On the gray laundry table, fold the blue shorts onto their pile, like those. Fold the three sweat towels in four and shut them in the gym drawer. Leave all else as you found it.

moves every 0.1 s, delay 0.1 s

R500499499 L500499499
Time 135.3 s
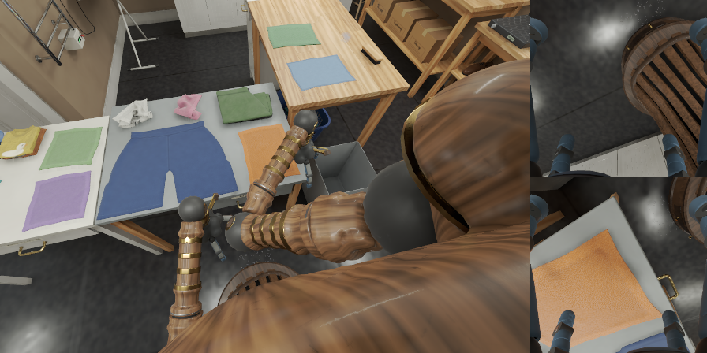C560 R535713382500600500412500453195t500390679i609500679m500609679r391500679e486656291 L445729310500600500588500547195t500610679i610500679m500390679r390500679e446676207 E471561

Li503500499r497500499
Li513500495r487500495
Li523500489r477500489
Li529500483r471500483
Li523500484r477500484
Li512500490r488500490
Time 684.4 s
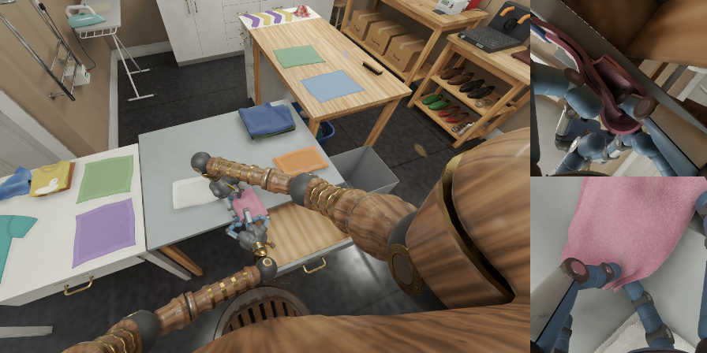C556 R466734377537593497408537489006t500491677i616500677m503517676r385500677e533649336 L477737353466534588506594466015t500500679i534500632m500465632r466500632e418674243 E480556

L501500497
L502500495
L502500493
L503500491
L504500489
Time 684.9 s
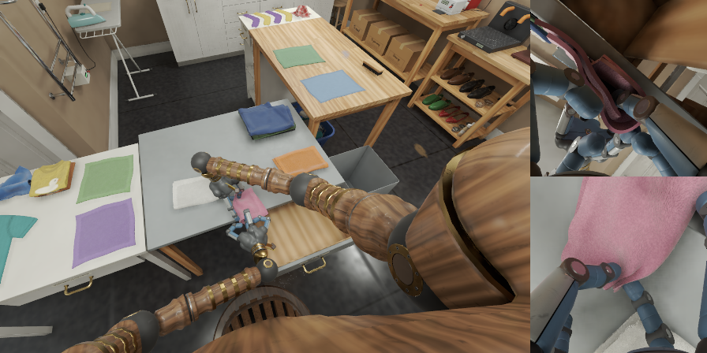C556 R466734377537593497408537489006t500491677i616500677m503517676r385500677e533649336 L478738352466534587506594466015t500500679i534500632m500465632r466500632e418674243 E480556

L504500487
L505499485
L505498483
L504497482
L502496482
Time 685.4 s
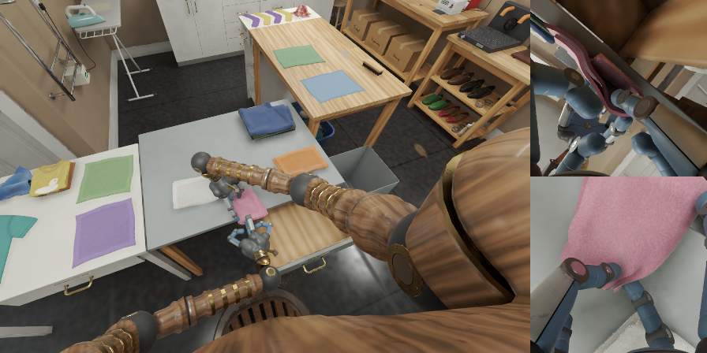C556 R466734377537593497408537489006t500491677i616500677m503517676r385500677e533649336 L480737343466534588506594466015t500500679i534500632m500465632r466500632e416673243 E480556

L499496486
L497497490
L496497491497501500500
L496496491495502499500
L494496491494502499500e482495500
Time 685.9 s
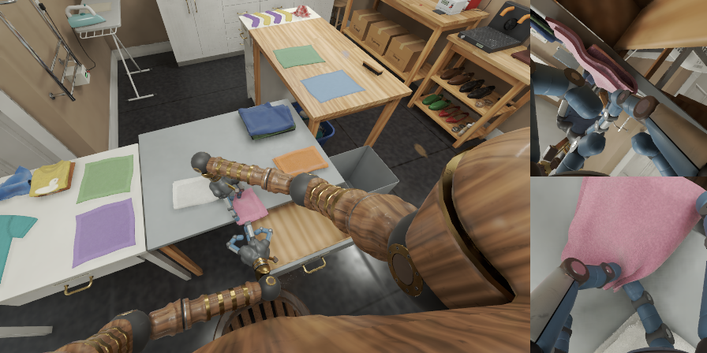C556 R466734377537593497408537489006t500491677i616500677m503517676r385500677e533649336 L479736337467537587505593463015t500500679i534500632m500465632r466500632e410671244 E480556

L493496489493503499500
L493495488492504498500
L491494489491504498500
L490494491490503498500
L489494492490503498500
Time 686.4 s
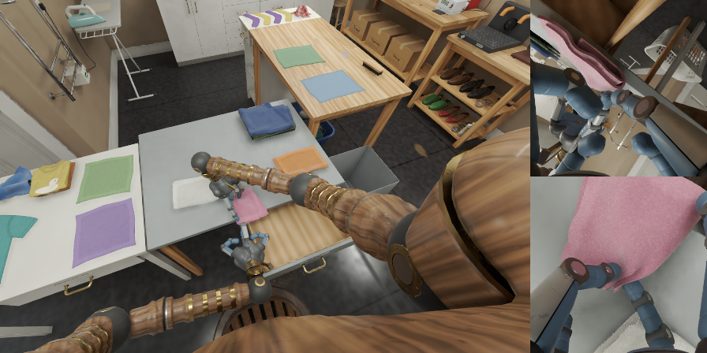C556 R466734377537593498408537489006t500491677i616500677m503517676r385500677e533649336 L475734331475551582505586449015t500500679i534500632m500465632r466500632e397667246 E480556

L487492493490504498500
Rt500526480m497463471 L486492494490505498500
Rt500516487i507500496m497473481r492500496 L485492495490505498500
Rt500496497i517500491m497494495r483500491 L485492496489504498500
Rt500481502i522500487m497511502r477500487 L485491496489504498500
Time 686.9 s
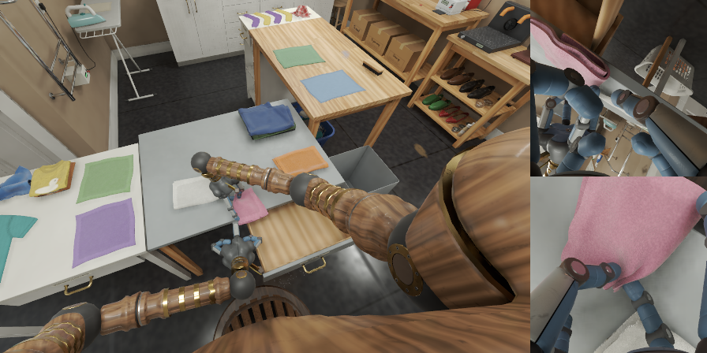C556 R466734377537593498408537489007t500491677i617500676m503517676r383500676e533649336 L469731328483565574504576435015t500500679i534500632m500465632r466500632e384660247 E480556

Rt500481502i519500487m497514503r478500485 L485491497490504498500
Rt500484502i513500490m498515504r486500489 L485491498490505498500
Rt500494501i509500492m500507502r492500493 L485491498489505498500
Rt500500501m500501501 L486491499490504498500
Rt500502500 L486492500490504498500
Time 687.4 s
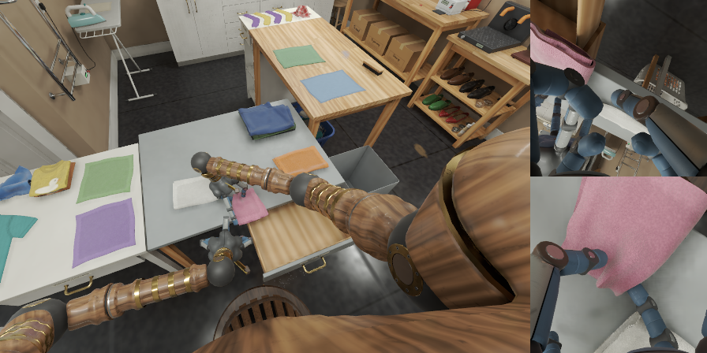C556 R466734377537593498408537489044t500468679i643500660m500531679r356500659e533649336 L461727326491579560500561421015t500500679i534500632m500465632r466500632e371650249 E480556

Rt500502500 L487492500490504498500
L487492500491504498500
L488493501492503499500
L489494502492503499500
L490494502492503498500
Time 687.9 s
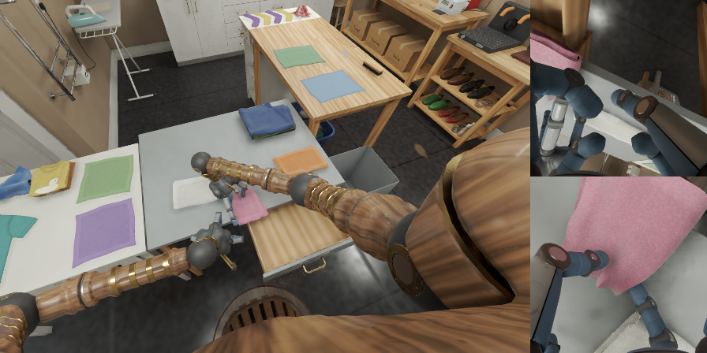C556 R466734377537593498408537489040t500470679i646500657m500530679r354500657e534649336 L453723326499589545495545411015t500500679i534500632m500465632r466500632e361639252 E480556

L491494502493503498500
L492494502494503499500
L493495502495502499500
L497497500497501500500
hold
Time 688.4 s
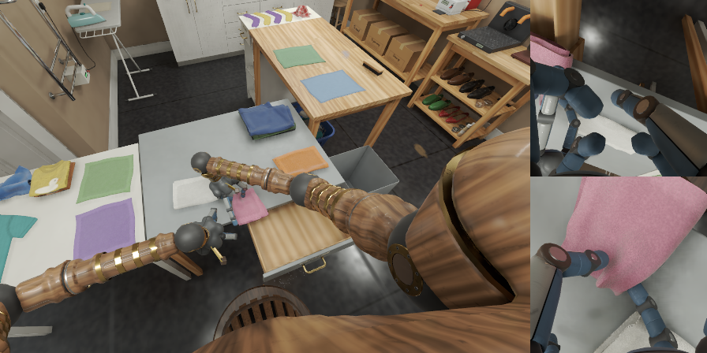C556 R466734377537593498408537489040t500470679i646500657m500530679r354500657e534649336 L448720326503594535492535407015t500500679i534500632m500465632r466500632e356634254 E480556

hold
L501500500
hold
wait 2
R502499500 L502500500
hold
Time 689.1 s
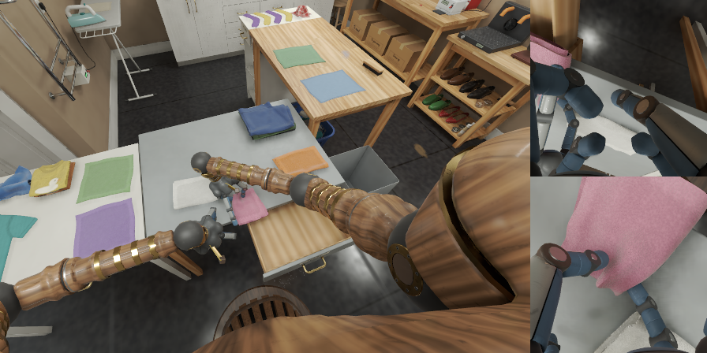C556 R466734377537593498408537489040t500470679i646500657m500530679r354500657e534649336 L448720327503594534492534406015t500500679i534500632m500465632r466500632e356633255 E480556

hold
L501499499
hold
R500499498
R497499497
R495499497
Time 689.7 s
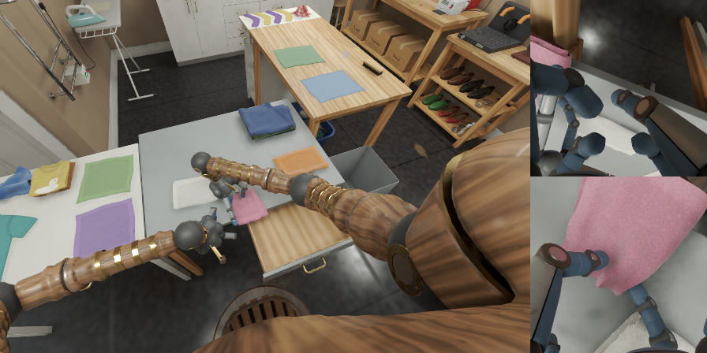C556 R466734377537593498408537489040t500470679i646500657m500530679r354500657e533649336 L448720327503594534492534406015t500500679i534500632m500465632r466500632e356633255 E480556

R494498497
R493496497
R492494496
R493491496
R495488497
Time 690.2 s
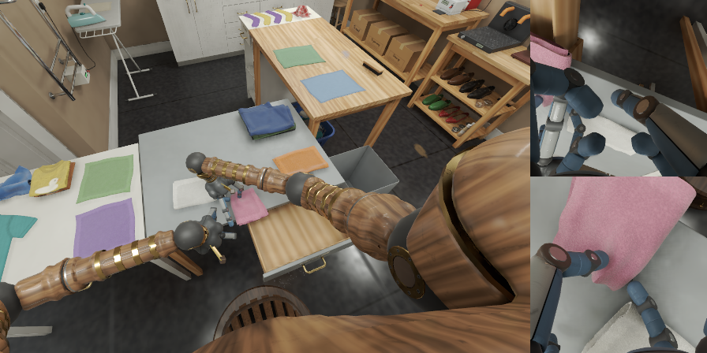C556 R462732375537593498408537489040t500470679i646500657m500530679r354500657e530648336 L448720327503594534492534406015t500500679i534500632m500465632r466500632e356633255 E480556

R497485498
R499483499e500494507
R504484499
R508487498
R511490498t500503500m500498500
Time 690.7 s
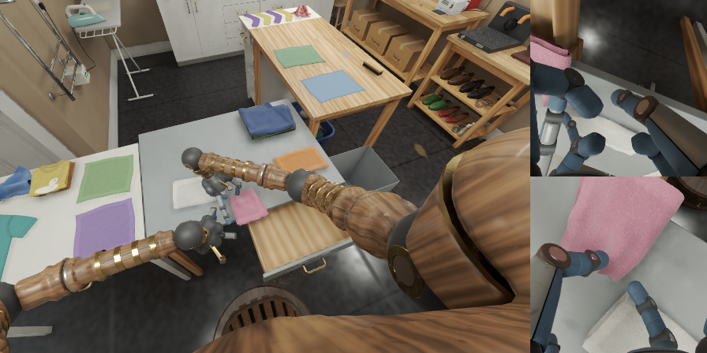C556 R461724375537593498408537489040t500470679i646500657m500530679r354500657e531646338 L448720327503594534492534406015t500500679i534500632m500465632r466500632e357633255 E480556

R514491497500500501500t500508496i497500503m500488494r503500502
R516491497500499502500t500502500i500500501m500497500r500499500
R518491497500498502500t500504498i499500501m500493497r500500501
R521493497500498503500t500513493i495500504m500482490r505500504
R523497496500498503500t500500501i501500499m501500500r500501500
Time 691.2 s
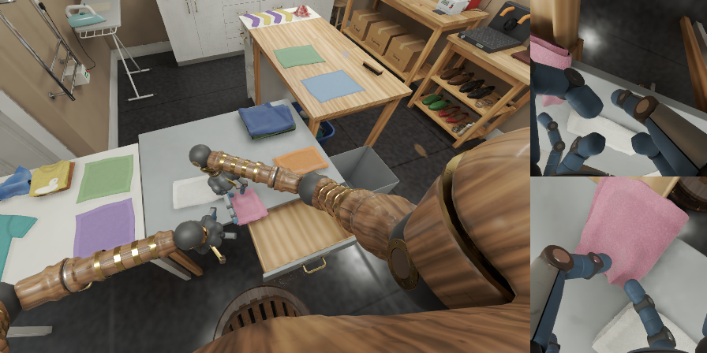C556 R469719374534594499407534487026t500476677i645500659m500522676r354500658e541650336 L448720327503594534492534406015t500500679i534500632m500465632r466500632e356633255 E480556

R524499496500498503500t500505498i498500502m500491496r501500501
R525500496500497503500t500492505i503500497m500511507r494500495
R526499497500497504500t500502499i499500501m500499500r497500497
R526500496500498504500t500495503i503500498m500509505r497500497
R526500497500498503500m500506503r497500497e526506488
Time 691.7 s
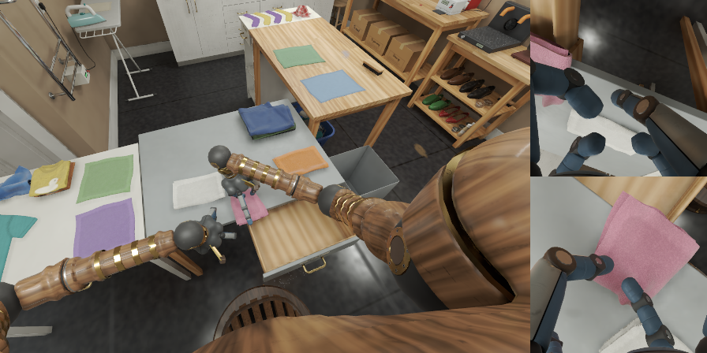C556 R482719372526596501405526483019t500479677i644500659m500518676r357500660e556656329 L448720327503594534492534406015t500500679i534500632m500465632r466500632e356633255 E480556

R525500496500498503500e526505488
R524500497501498504500
R524501497501497503500
R523502497500497503500i502500498r496500496
R521503497500498503500
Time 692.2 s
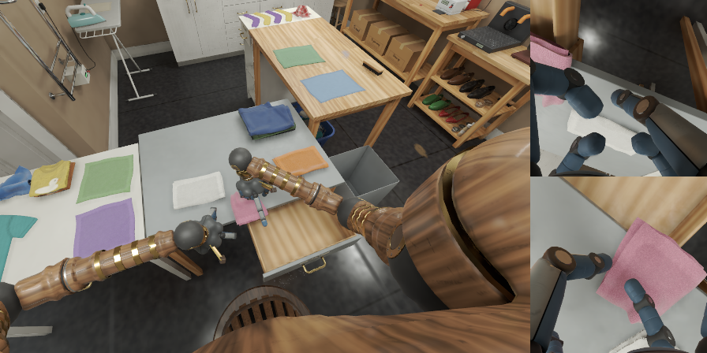C556 R494719371519598504404520478029t500476679i644500659m500524679r357500660e571660320 L448720327503594534492534406015t500500679i534500632m500465632r466500632e356633255 E480556

R520504498500499503500
R518505498500498502500
R516505498500498502500r497500497
R514505498500499502500
R510504499i503500497r497500497
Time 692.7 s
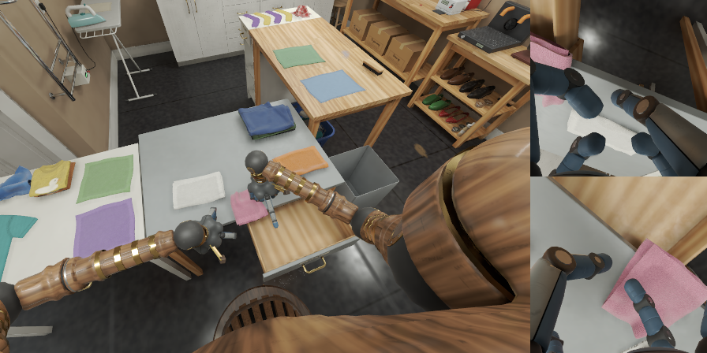C556 R504722370514599505404514475029t500476679i644500660m500524679r357500660e581662312 L448720327503594534492534406015t500500679i534500632m500465632r466500632e356633255 E480556

hold
R501499499500500500500
R500499499r497500497
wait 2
R500502498r497500497
R499506497
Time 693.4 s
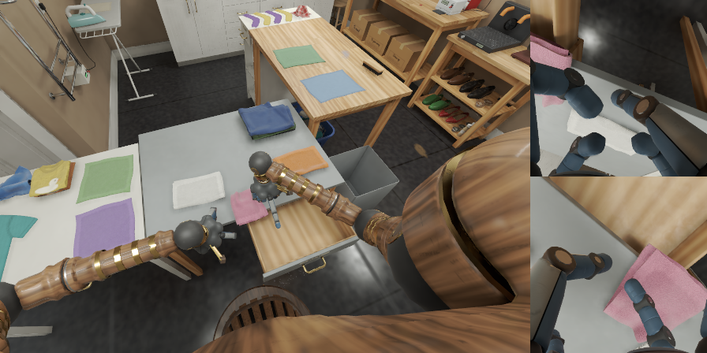C556 R505723370513599505404514475029t500476679i644500660m500524679r359500662e584662310 L448720327503594534492534406015t500500679i534500632m500465632r466500632e356633255 E480556

R498508496501499499500r497500497
R497509496501499498500r497500497
R497510497501500498500r494500495
R498511497
R499512497501500498500r493500493
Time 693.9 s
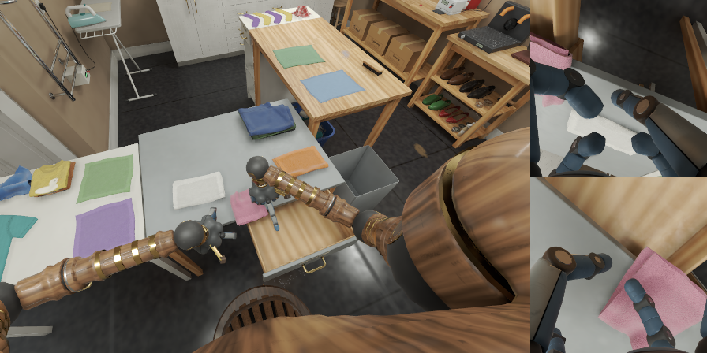C556 R504728369515599506405516475029t500476679i644500660m500524679r360500663e582663310 L448720327502594534492534406015t500500679i534500632m500465632r466500632e356633255 E480556

R499512498r497500497
R499511498501500499500r498500498
R500510499501500499500
R500509499r495500496
R500507499500500499500
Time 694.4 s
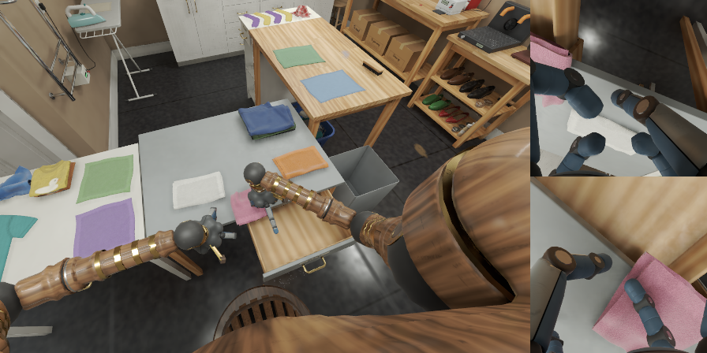C556 R503734368518598507405519475029t500476679i644500660m500524679r357500660e580664310 L448720327502594534492534406015t500500679i534500632m500465632r466500632e356633255 E480556

R500504499r498500498
hold
R499501499
R497501498m500502501
R496500497
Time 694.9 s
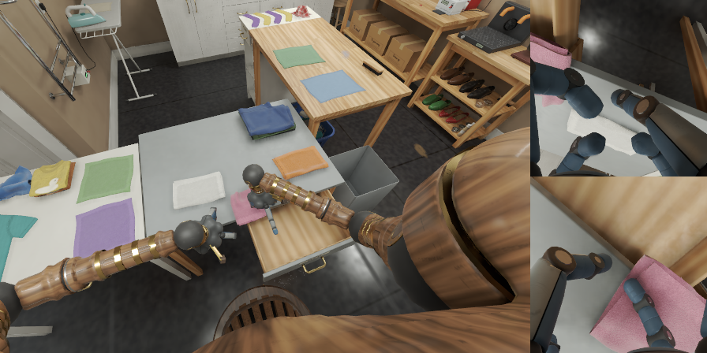C556 R503737368519598507405520475027t500476679i644500660m500522678r354500657e579664310 L448720327503594534492534406015t500500679i534500632m500465632r466500632e356633255 E480556

R494500496m500505502
R493500496
R492500496m500506503
R493500496
R493500496m500507503
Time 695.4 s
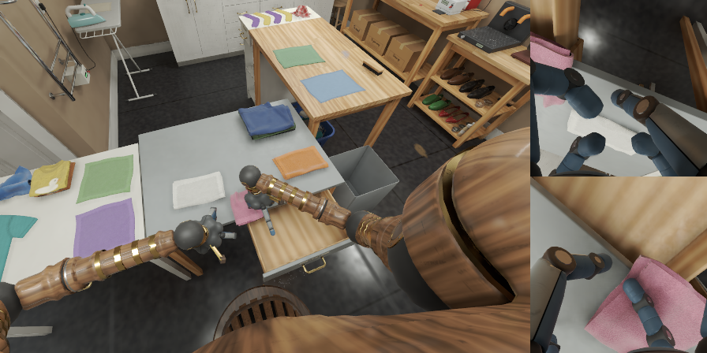C556 R500737367519598507405520475027t500476679i644500660m500522677r354500657e577664310 L448720327502594534492534406015t500500679i534500632m500465632r466500632e356633255 E480556

R493499496
R493499496m501508503
R494499497m501507503
R494499497m501507503
R495498497
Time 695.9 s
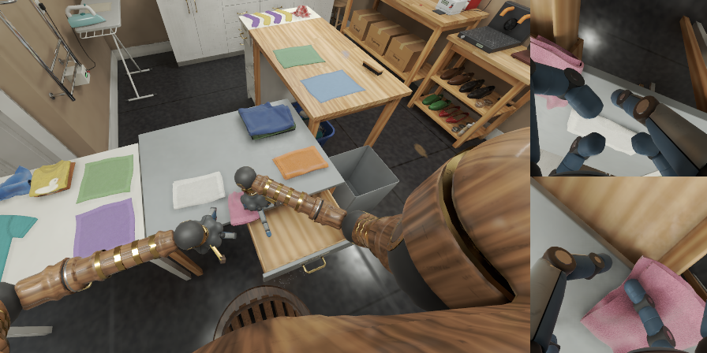C556 R496736365519598507405520475029t500476679i644500660m500525679r354500657e574665311 L448720327502594534492534406015t500500679i534500632m500465632r466500632e356633255 E480556

R496498497
R497498498
R499499499m500503502
Rm500502501
hold
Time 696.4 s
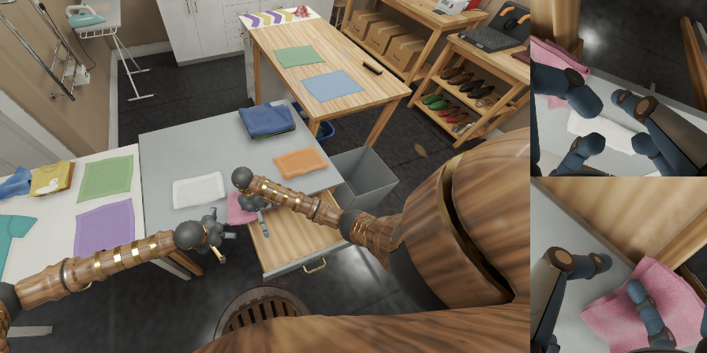C556 R493735364519598507405520475033t500476679i644500660m501528680r354500657e573665311 L448720327503594534492534406015t500500679i534500632m500465632r466500632e356633255 E480556

Rm499501500
R501499499m499500500
R501495499
R502490500m499499500
R504485501m500498499
R506482501 L502500499
R508485502500500501500m500498499 L506501500502499500500
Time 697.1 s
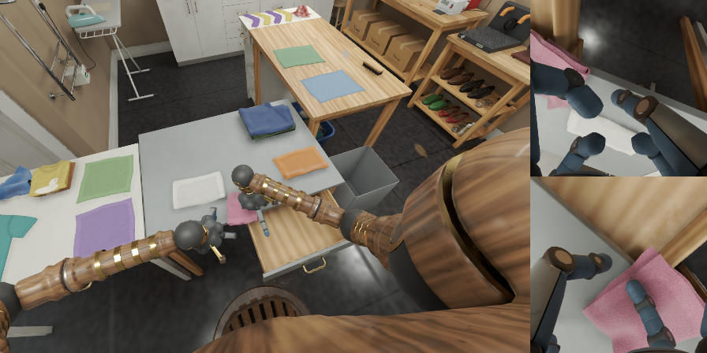C556 R494732365519598507405520475032t500476679i644500660m500527680r354500657e573665312 L448720327503594534492534406015t500500679i534500632m500465632r466500632e356633255 E480556

R510490503499500503500 L510502501504498501500
R512493505498500504500 L513503502505497502500
R514492507498500505500 L514503502506496502500
R515492507498500506500 L515504503506496502500
R516492508499500506500 L516505503507496502500
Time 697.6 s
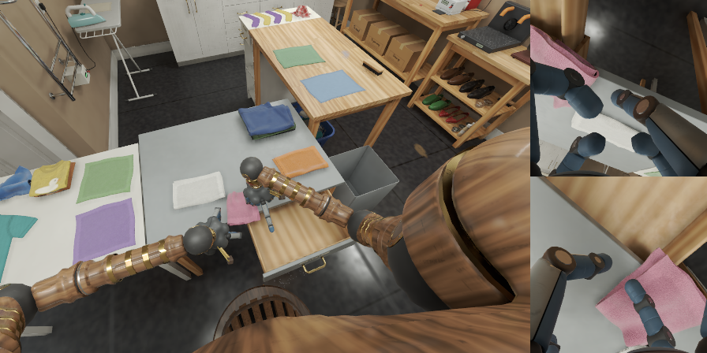C556 R500725368512599505404513474030t500476679i644500660m500525679r354500657e581664309 L453722328499591541496541409015t500500679i534500632m500465632r466500632e363641255 E480556

R517492509498500506500 L518505503507496502500
R518492509498500506500 L519506503508496502500
R519492510498500507500 L519507504508495502500
R520493511498500507500 L520507504509495503500
R520495512498500507500 L521508504509495503500
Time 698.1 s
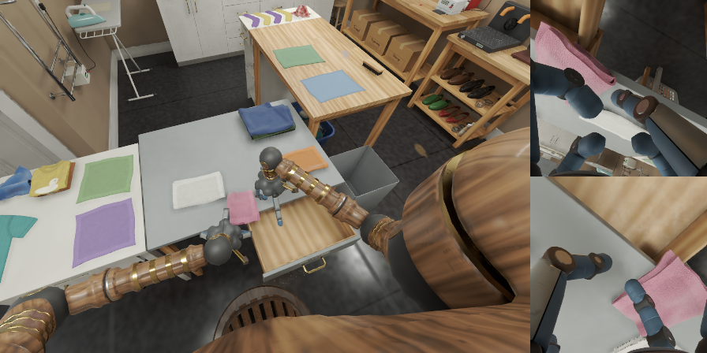C556 R508722373501600502403501474030t500476679i644500660m500525679r354500657e588663306 L462725331492585552501552415015t500500679i534500632m500465632r466500632e372650255 E480556

R520496512497500507500 L521509504509494503500
R520497511497500507500 L520509505509494502500
R518498511498500507500 L520509506510495502500
R517497511498500507500 L520509506510495503500
R516497511498500506500 L521509505509494503500
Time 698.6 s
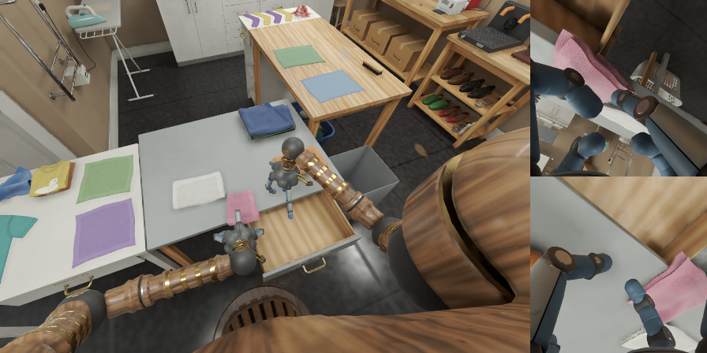C556 R519720380486599497405486474030t500476679i644500660m500525679r354500657e596661303 L474730335481574565507567426015t500500679i534500632m500465632r466500632e392663254 E480556

R514498510499501505500 L521510505509494502500
R513499509499501505500 L519510506509495502500
R511499507499500505500 L518510505509495503500
R509498506499500504500 L517511505509495502500
R505499503 L515512505507497502500
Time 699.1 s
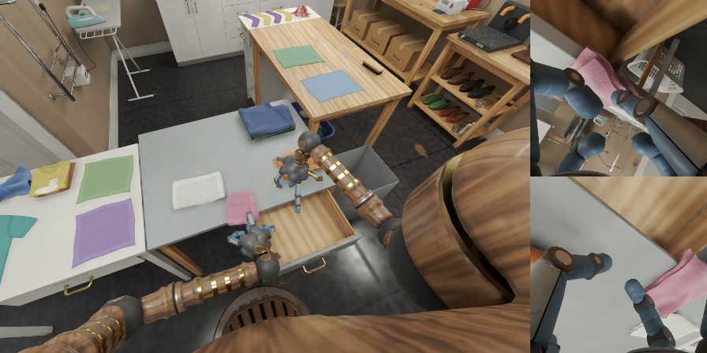C556 R525719385477597494406476475030t500476679i644500660m500525679r354500657e598660302 L483735339471562572510577437015t500500679i534500632m500465632r466500632e408670251 E480556

L513513505505498501500
L510514504503499500500
L507514503
L505513503
L504513504
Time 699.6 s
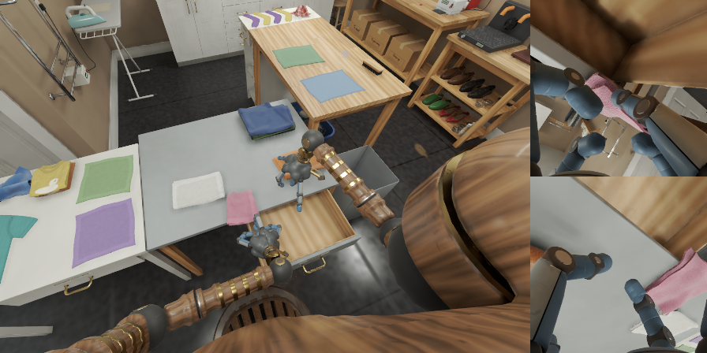C556 R527719386475597494407474475030t500476679i644500660m500525679r354500657e599660302 L490743342466556576511582444015t500500679i534500632m500465632r466500632e424674246 E480556

L503512503
L502510502
L500505500
hold
L499500499
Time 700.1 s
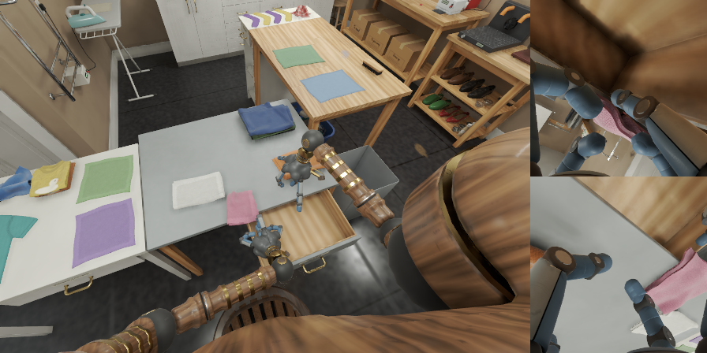C556 R526719386475597494407474475030t500476679i644500660m500525679r354500657e598660302 L491748344467556576511582444015t500500679i534500632m500465632r466500632e427675245 E480556

hold
hold
hold
R499499498 L499499499
L498498498
hold
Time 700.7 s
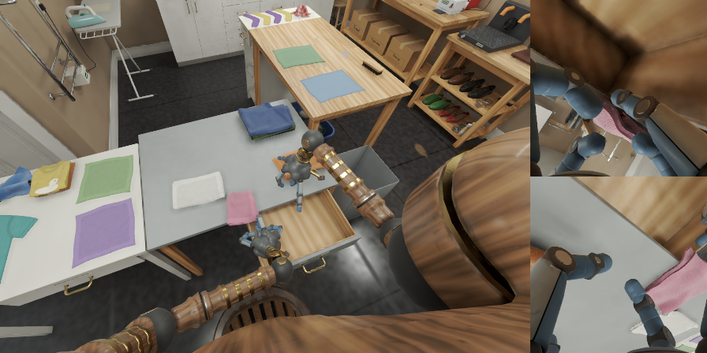C556 R526719386475597494407474475030t500476679i644500660m500525679r354500657e598660302 L491748344467556576511582444015t500500679i534500632m500465632r466500632e427675245 E480556

hold
hold
L499502503
L497505507
L496505509
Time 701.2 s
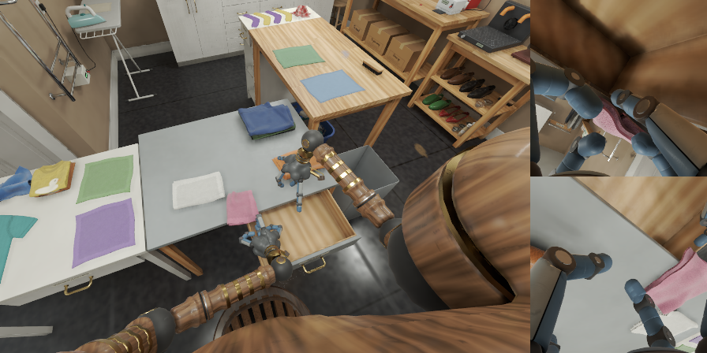C556 R526719386475597494407474475030t500476679i644500660m500525679r354500657e599660302 L491749345467556576511582444015t500500679i534500632m500465632r466500632e427675245 E480556

L495502510
L494500511500500501500
L494499512
L496498511
L495496510
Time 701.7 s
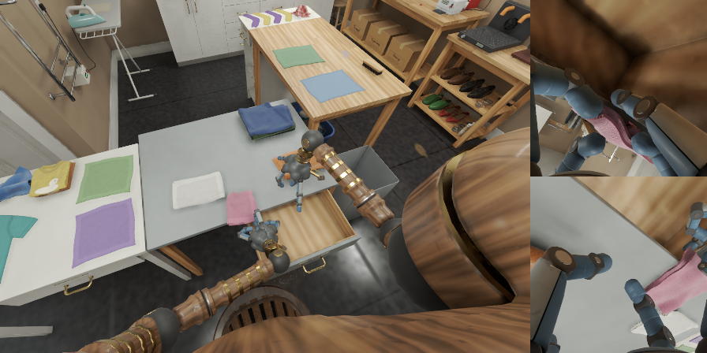C556 R526719386475597494407474475030t500476679i644500660m500525679r354500657e599660302 L488750352466556576510582444015t500500679i534500632m500465632r466500632e430675245 E480556

L496492507
L498488503501500499500
L499486500504500498500
L498485499507500498500
L498483499508501499500
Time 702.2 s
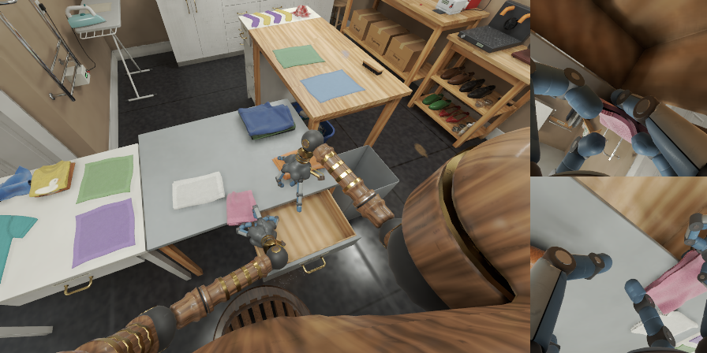C556 R526719386475597494407474475030t500476679i644500660m500525679r354500657e598660302 L487745354467554578512584447015t500500679i534500632m500465632r466500632e427675246 E480556

L498483499508501499500
R499499499 L497484499509500498500
L495484498510500499500
L493484497
L492485496502500500500
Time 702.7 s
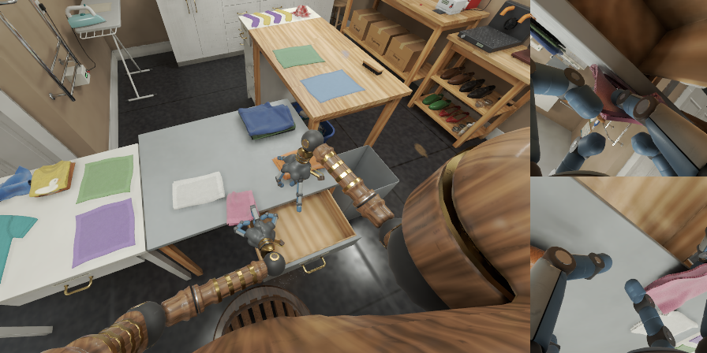C556 R526719386475597494407474475030t500476679i644500660m500525679r354500657e598660302 L485736354469541586513591461015t500500679i534500632m500465632r466500632e420673249 E480556

L490486496
L489488496
L488490495
L488492494
L487495495
